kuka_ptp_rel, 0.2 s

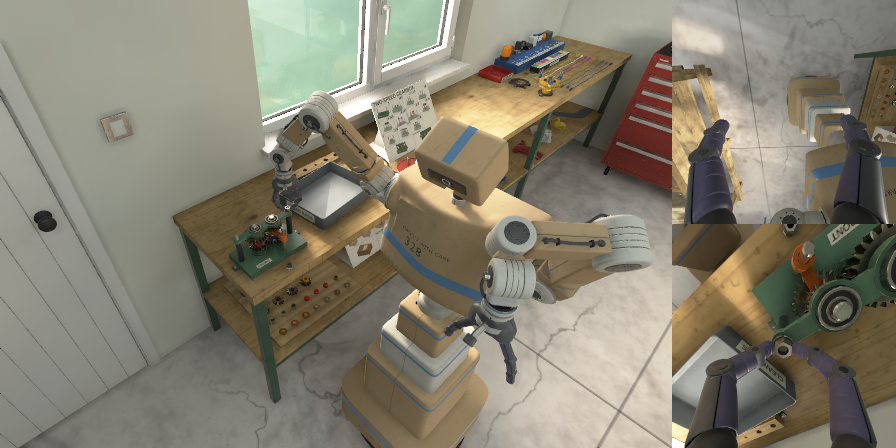R joints 156 23 111 117 20 31 158, 173 -588 151, -1 0 -100, 79 -61 0, 17, tips 0 -18 145, 0 16 145. L joints 164 23 -133 98 -84 61 -129, 328 281 366, 0 0 -100, 0 -100 0, 126, tips 0 75 146, 0 -74 147. Torso joints 452. Base. Camera 876 429 1151, -51 -55 -66, -73 68 0

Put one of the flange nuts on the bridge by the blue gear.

R: PTP_REL {A1 -0.06, A2 -0.06, A3 -0.04, A4 -0.06, A5 0.09, A6 0.11, A7 -0.44}
R: GRIP(19.3)
L: PTP_REL {A1 0.02, A2 0.04, A3 0.02, A4 0.05, A5 0.00, A6 -0.01, A7 0.03}
